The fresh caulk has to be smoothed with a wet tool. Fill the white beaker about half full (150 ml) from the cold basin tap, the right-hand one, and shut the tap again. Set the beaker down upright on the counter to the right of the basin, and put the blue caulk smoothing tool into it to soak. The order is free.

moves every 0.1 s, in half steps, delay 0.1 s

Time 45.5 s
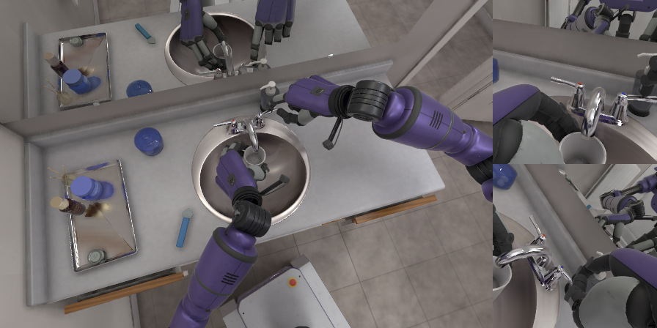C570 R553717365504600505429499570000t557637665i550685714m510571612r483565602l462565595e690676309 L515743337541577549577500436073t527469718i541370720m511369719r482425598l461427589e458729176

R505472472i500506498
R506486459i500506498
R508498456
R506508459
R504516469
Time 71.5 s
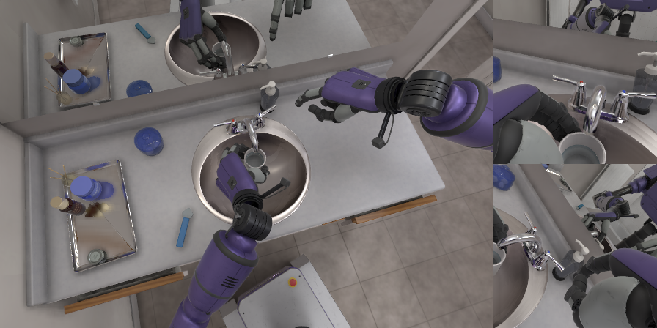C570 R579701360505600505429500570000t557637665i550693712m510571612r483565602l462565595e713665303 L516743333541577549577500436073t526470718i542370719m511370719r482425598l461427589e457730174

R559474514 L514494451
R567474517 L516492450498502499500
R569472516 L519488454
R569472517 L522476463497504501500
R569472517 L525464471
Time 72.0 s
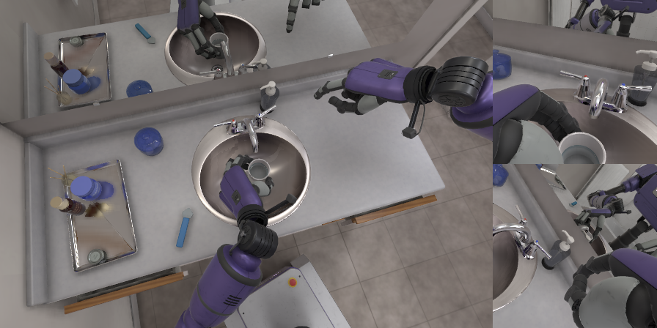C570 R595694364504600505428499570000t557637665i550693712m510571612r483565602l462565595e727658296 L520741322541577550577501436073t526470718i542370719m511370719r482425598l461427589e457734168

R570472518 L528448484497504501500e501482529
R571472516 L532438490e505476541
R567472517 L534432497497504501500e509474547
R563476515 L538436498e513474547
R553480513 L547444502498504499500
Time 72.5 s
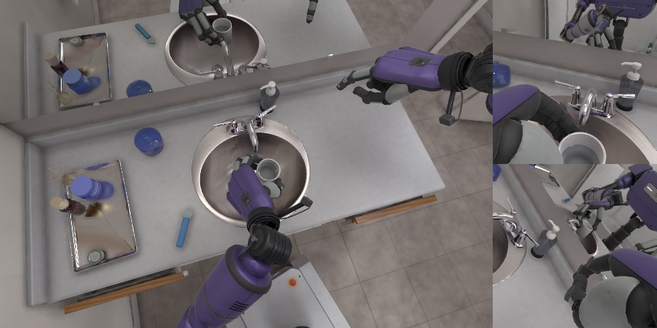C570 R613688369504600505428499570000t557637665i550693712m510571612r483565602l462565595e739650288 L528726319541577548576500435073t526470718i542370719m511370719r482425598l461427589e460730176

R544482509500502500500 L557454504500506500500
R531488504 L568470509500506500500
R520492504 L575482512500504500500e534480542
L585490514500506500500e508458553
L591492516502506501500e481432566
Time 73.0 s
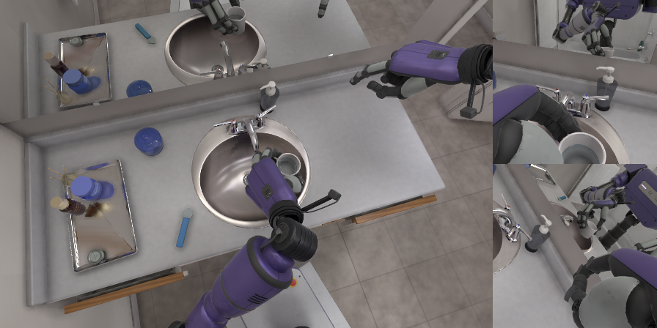C570 R620685371504600505429499570000t557637665i550693712m510571612r483565602l462565595e743647284 L547720322543578546573500432073t526470718i542370719m511370719r482425598l461427589e468724188

R502496496 L589494515500506500500e472414573
L590496513498508499500e476406574
L590494513498508499500e483400573
L587496514498508499500e492396572
L587494514498508499500e501392570
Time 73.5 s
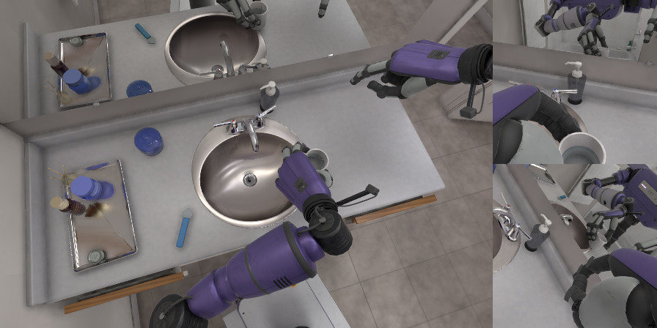C570 R620685371504600505429499570000t557637665i550693712m510571612r483565602l462565595e743647284 L571720327544578545570501429073t526470718i542370719m511370719r482425598l461427589e466700208

L587494514498508499500e512390565
L590492513498508499500e525394560
Re476512521 L587494514498508499500e543428544
L579498513497508501500e552470526
L572502510498506499500e553494513
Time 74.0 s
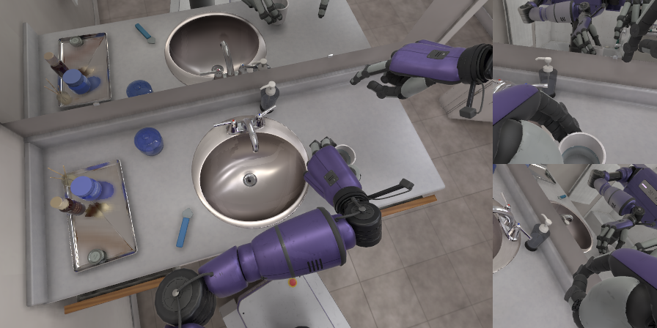C570 R620685371505600505429500570000t557637665i550693712m510571612r483565602l462565595e743646284 L594720331546578542567501425073t526470718i542370719m511370719r482425598l461427589e477678222

L558512507498504499500e543506507
L543520505501504498500e528514501
L523526501e511520494
L509524499e499520491
L502520496e495518491
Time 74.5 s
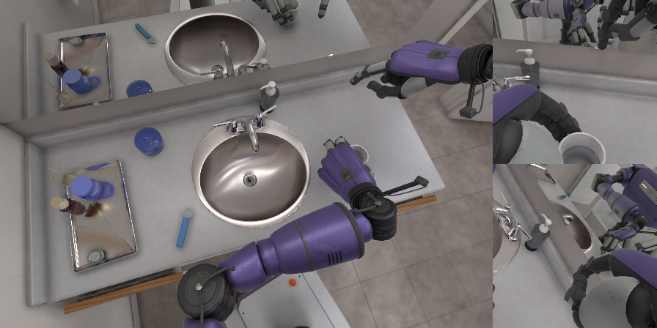C570 R620685371504600505429500570000t557637665i550693712m510571612r483565602l462565595e743646284 L604726333547579540565500424073t526470718i542370719m511370719r482425598l461427589e486680223

L500516496e492516492
L499508497e493510495
L499502497
hold
hold
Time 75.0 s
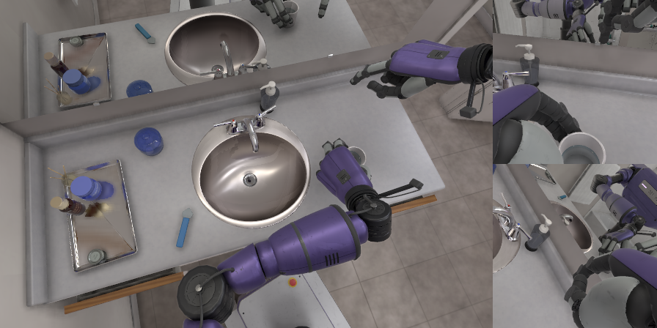C570 R620685371504600505429500570000t557637665i550693712m510571612r483565602l462565595e743646284 L604729333548578540565500424073t526470718i542370719m511370719r482425598l461427589e485682222

hold
L503498499t502483498i499508499m500508498
Lt501490499i499502500m500502499r500501503l501501503
Lt501504500i500491500m500491500r500501507l501502505
Lt500514500i500483500m500484500r500506512l502504512
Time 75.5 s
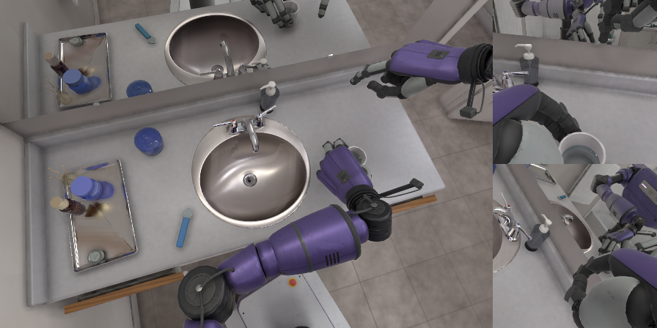C570 R620685371504600505429500570000t557637665i550693712m510571612r483565602l462565595e743646284 L605729333548578540565500424076t526469718i542367719m511367719r482426602l461428592e485682222

Lt500516500i500484500m500484500r500503513l501502507
Lt500511500i500491500m500491500
Lt500503500r500500504l500500503
Lr500500502
Ll501500503
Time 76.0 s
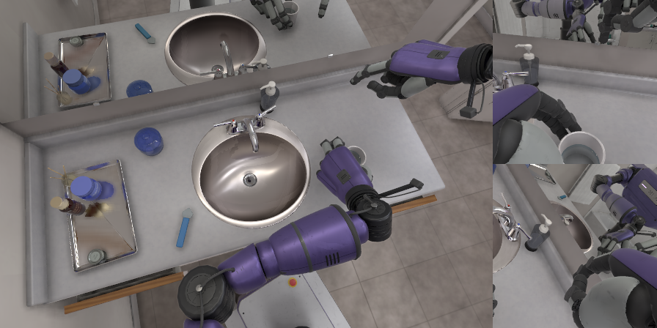C570 R620685371504600505429500570000t557637665i550693712m510571612r483565602l462565595e743646284 L604729333548578540565500424107t526485718i542352719m511352719r483430615l462431602e485682222

Ll501501502
Ll501501502
hold
hold
Rt500497504i499499501
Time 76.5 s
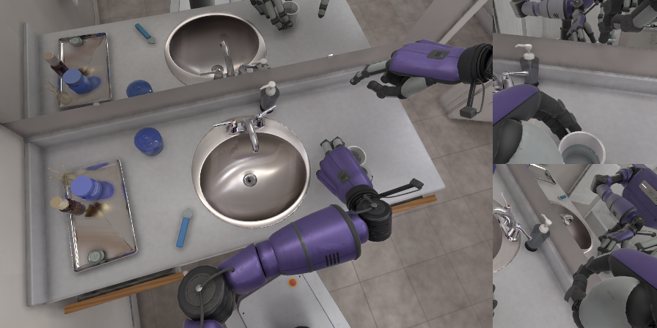C570 R620685371504600505429500570000t557637665i550693712m510571612r483565602l462565595e743646284 L604729333548578540565500424107t526485718i542352719m511352719r483430616l463432604e485682222

Rt498473527i493497503m500500503r500501501
Rt488419553i486494504m501502509r500501503l500501502
Rt477378547i486491505m501503513r500503508l501502505
Rt476384519i487493503m501502510r500502507l502501504
Rt482433498i490495501m500504508r500501505l501502506
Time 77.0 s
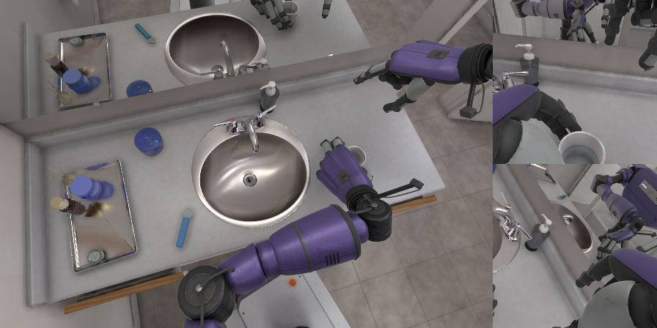C570 R620685371505600505429500570090t536513723i533684717m511573625r483568610l463567600e743646284 L604729333548578540565500424107t526485718i542352719m511352719r483430616l463432604e485682222

Rt491468493m500503505r500500503
Rr500501503l501501502
Rl501500501
Rr500502502
Rr499502502
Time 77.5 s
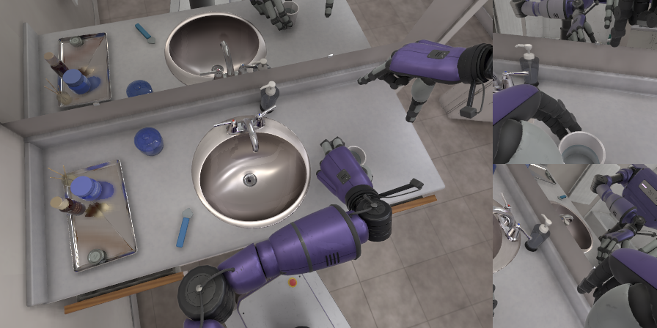C570 R620685371504600505429500570119t527481716i527677719m511576630r483569614l463568604e743646284 L604729333548578540565500424107t526485718i542352719m511352719r483430616l463432604e485682222

hold
hold
hold
hold
hold
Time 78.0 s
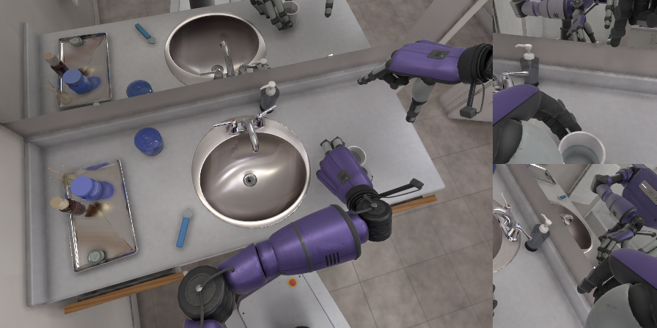C570 R620685371504600505429500570119t527481716i527677719m511576630r482570615l463568604e743646284 L604729333548578540565500424107t526485718i542352719m511352719r483430616l463432604e485682222

hold
hold
hold
hold
hold
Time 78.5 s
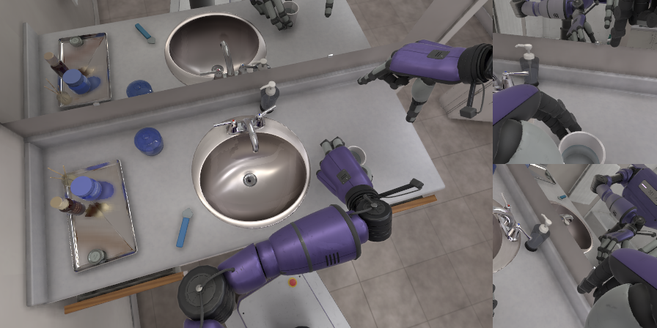C570 R620685371504600505429500570119t527481716i527677719m511576630r482570615l463568604e743646284 L604729333548578540565500424107t526485718i542352719m511352719r483430616l463432604e485682222

hold
hold
hold
hold
hold
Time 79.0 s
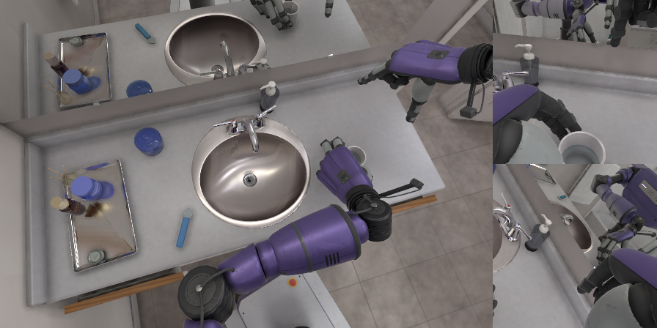C570 R620685371504600505429500570119t527481716i527677719m511576630r482570615l463568604e743646284 L604729333548578540565500424107t526485718i542352719m511352719r483430616l463432604e485682222

hold
hold
hold
hold
Rt500508501i500492500 L500492496
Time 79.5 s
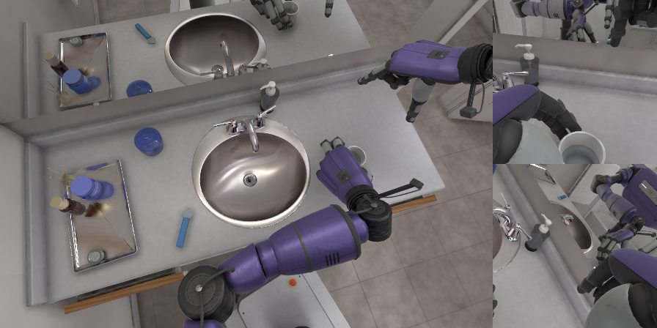C570 R620685371504600505429500570119t527481716i527677719m511576630r482570615l463568604e743646284 L604729333548578540565500424107t526485718i542352719m511352719r483430616l463432604e485682222

Rt500512501i500488500 L498482495
Rt500516501i500489500 L494468493
Rt499513500i499489499 L493456491
Rt499513500i499488500 L489444489e482474508
Rt500513500i500488500 L488432488e472444516
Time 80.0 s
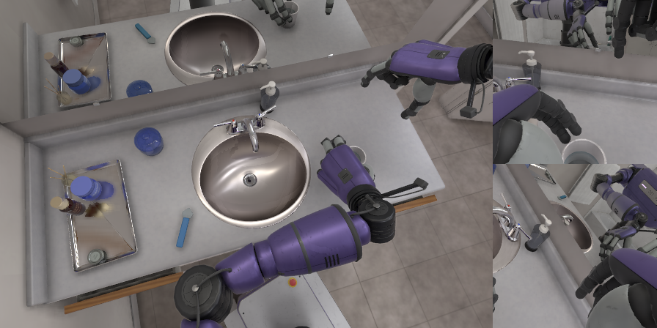C570 R620685371504600505429500570087t526503717i526657719m511576630r482570615l463568604e743646284 L603720331548578541565500424107t526485718i542352719m511352719r483430616l463432604e483679223

Rt500513500i500487500 L479426489e462424519
Rt500512500i500488500 L470426490e458414517
Rt500511500i500488500 L456430492497498501500e448414511
Rt500510500i500488500 L446434495497496501500e446430504
Rt500510500i500488496 L430440497497494501500e440426499
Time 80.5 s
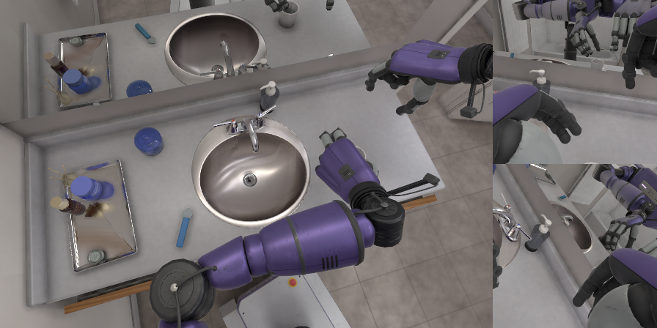C570 R620685371504600505429500570058t526522718i526636719m511576630r482570615l463568604e743646284 L593702329547578542567500426107t526484718i542352719m511351719r483430616l463432604e472658226

R501498498t500510500i500488488 L420442499497492501500e434432492
Rt500510496i502487480 L410442502497490501500e434452486
Rt500510490i502493487 L409444501497490501500e436452482
Rt501508486i502497492 L408446503499488502500e434430481
R498498495t500503493 L409444501499488502500e437438479
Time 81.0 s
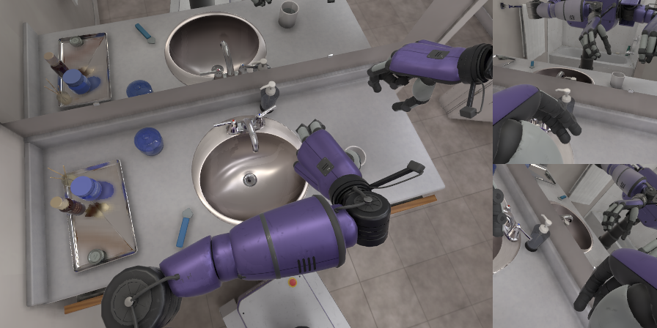C570 R620685371504600505429499570032t527539708i529619699m511576630r482570615l463568604e743646284 L570687330543577547574500432107t526484718i542352719m511351719r483430616l463432604e456640223

R486500486501498498500t500502495 L409446499497490501500e441464476
R470498479503496499500t501504492 L409442501497490501500e445474475
R450502464505494498500t502505491 L406444502497488501500e448478474
R436504456506494496500t501504498i499499500 L408444503499488502500e449480472
R421502446506492496500t500504503i500494498m500500497r500500497l500501497 L409442501499488502500e449478470
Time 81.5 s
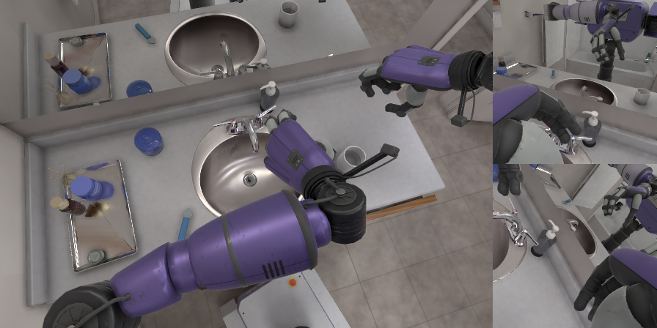C570 R610686365505600508427498568026t528545697i529619698m511576630r482570615l463568604e739650288 L546673331538577551580500440107t526484718i542352719m511351719r483430616l463432604e441631217

R409506437506488496500t500500501i500499500m500500501r500500501l500501500 L407444500499488502500e455482473
R406508435509488495500t500501499i500498500m500500501r500500501 L409446501500488500500e456482471
R405508437508488497500t501500496i500503501r500500502l501500502 L410446502500488500500e457482469
R405504437506488496500 L410440502501488503500e460480471
R406504435506486496500 L410444498499488502500e464482472
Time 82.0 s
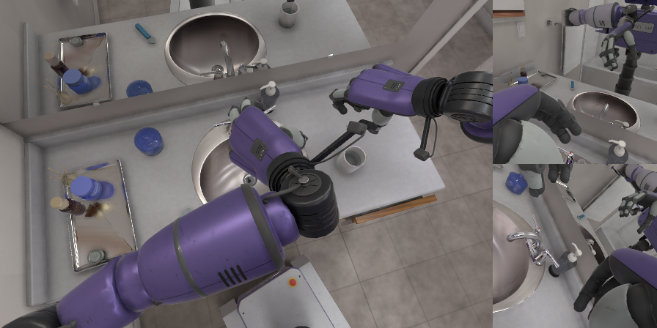C570 R585688350508598516421497561024t529546696i529618698m511576629r482570616l463569604e721657300 L521658332533577555586500448107t526484718i542352719m511351719r483430616l463432604e429623208

R406510435506486496500 L411450500499486502500e466488473
R407506438505488498500 L410444504502486501500e467484471
R406504433505488498500 L411442500502488501500
R406506433507488499500 L411442500502488501500
R406510435505488498500 L411450500499488502500
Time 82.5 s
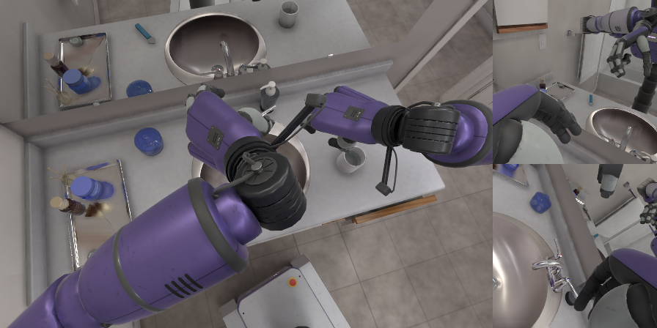C570 R560690333510597523415496552025t529546695i529619698m511576630r483570616l463569604e695664311 L496644333527577558591500458107t526484718i542352719m511351719r483430616l463432604e419617200

R407508438505488498500 L417450502499488502500e481486479
R407506436508486497500 L430452501502488501500e487482484
R406506433508486497500e388514519 L444460499502490501500
R407510436507488499500e394510510 L461472499
R409514438506488500500 L477482499501496503500
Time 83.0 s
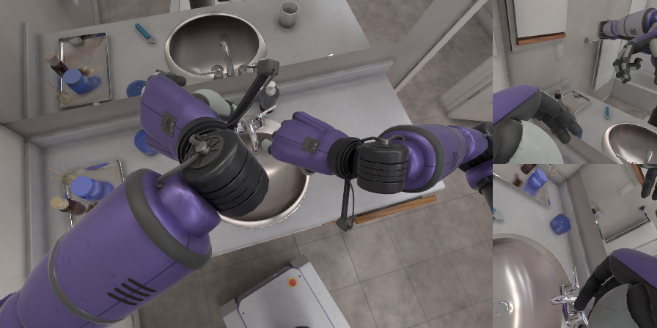C570 R535692318512595530410497543025t529546695i529619698m511576630r483570616l463569604e664667317 L478634334523577560594499465107t526484718i542352719m511351719r483430616l463432604e414612194

R411524437504488500500 L490492498
R413528438504490500500
R412534440506490500500
R410540439506490500500e415522485
R413542438506490500500
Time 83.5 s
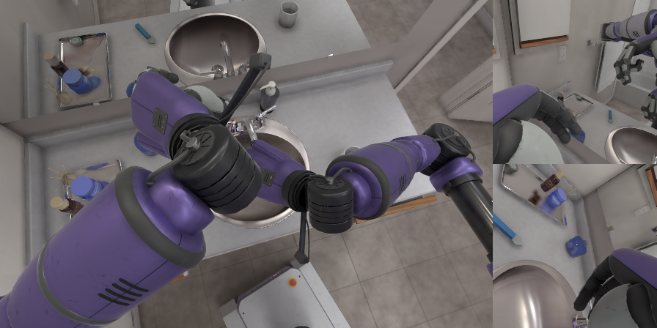C570 R511701302512592536406499535025t529546695i529619698m511576630r483570616l463569604e636670315 L477633334521577560594500466107t526484718i542352719m511351719r483430616l463432604e414611193

R414540441506490502500
R414540441506488502500
R414542441504488502500
R412542440504490502500e431522469
R412542440506490502500e431520467 L502498496
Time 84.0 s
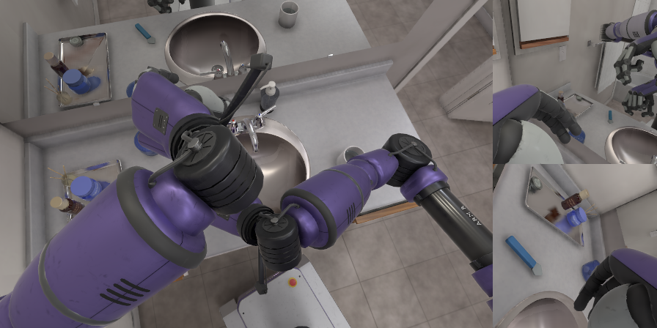C570 R488711287512590542404500528025t529546695i529619698m511576630r483570616l463569604e611674307 L477633334521577560594501466107t526484718i542352719m511351719r483430616l463432604e414611193

R414540441506490502500e435520464
R416542442505488504500e439524460
R414540445505488504500e443520459
R417542444503490503500e446520458
R429536451503490503500e454518464
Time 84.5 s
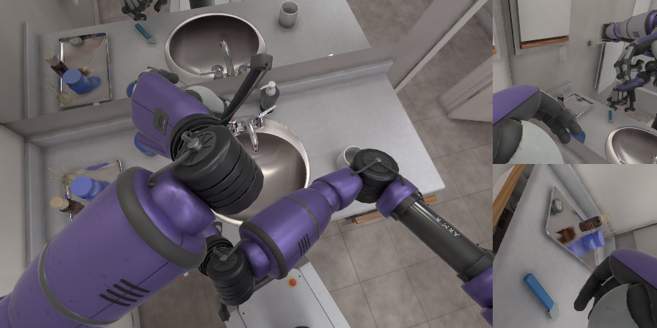C570 R464722273512587547402502521025t529546695i529619698m511576630r483570616l463569604e589675295 L477633334521577560594501466107t526484718i542352719m511351719r483430616l463432604e414611193

R443530459502492505500e468502478
R461520473501494507500e485486494
R476510486500494506500e498484504
R490504494e510496508
Re515508511
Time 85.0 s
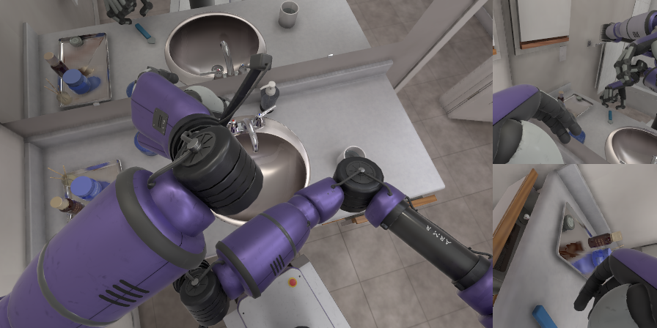C570 R454727266510586550401502517025t529546695i529619698m511576630r483570616l463569604e580671290 L477633333521577560594501466107t526484718i542352719m511351719r483430616l463432604e414611193

hold
hold
R502498501499500502500
hold
R501502498
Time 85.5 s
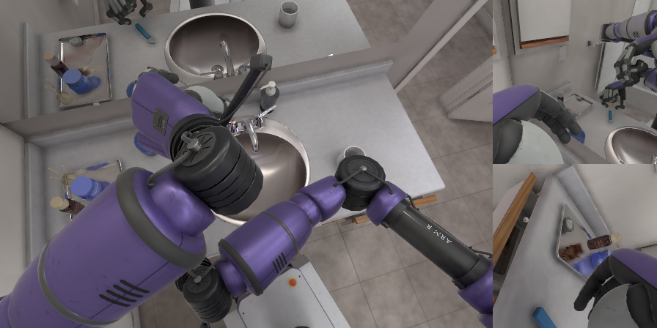C570 R454727266508587549401500516025t529546695i529619698m511576630r483570616l463569604e582671291 L477633334521577560594501466107t526484718i542352719m511351719r483430616l463432604e414611193

R502506496e501494503
R501510492e500488504
R501516487
R501524483
R501532483
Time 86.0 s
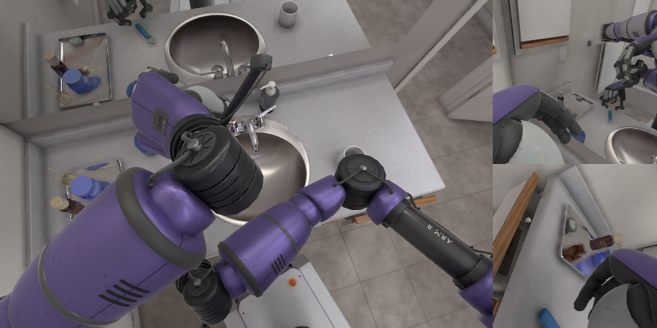C570 R454731264508587549401500516025t529546695i529619698m511576630r483570616l463569604e581671291 L477633334521577560594501466107t526484718i542352719m511351719r483430616l463432604e414611193

R500534485
R500532489
R501530492
R503524497
R503518499
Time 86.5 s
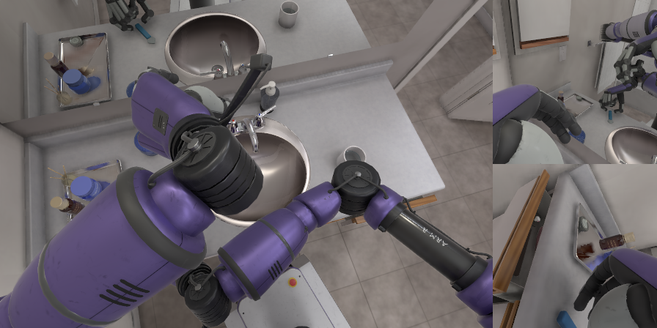C570 R454740262508587549401500516025t529546695i529619698m511576630r483570616l463569604e581676289 L477633334521577560594501466107t526484718i542352719m511351719r483430616l463432604e414611193

R502512501e507506503
R501510498
hold
Ri499500501
R503504499
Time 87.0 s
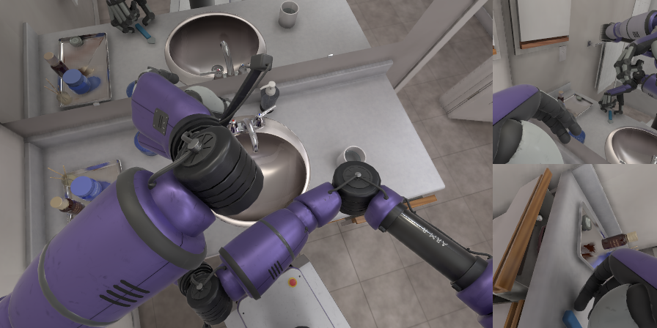C570 R454741262508587549401500516025t528546695i529618697m511576630r483570616l463569604e582676289 L477633334521577560594501466107t526484718i542352719m511351719r483430616l463432604e414611193

Rt500500501
hold
hold
Rt501503500i501495500
hold
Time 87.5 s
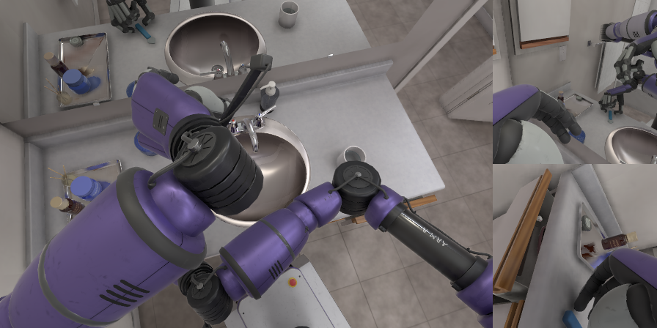C570 R454741262508587549401499516024t528547696i529617698m511576629r483570616l463569604e582676289 L477633334521577560594501466107t526484718i542352719m511351719r483430616l463432604e414611193

Rt501503500
R503506499t500505500i500495500
hold
Rt501504500i501496500
Rt501503500i501495500
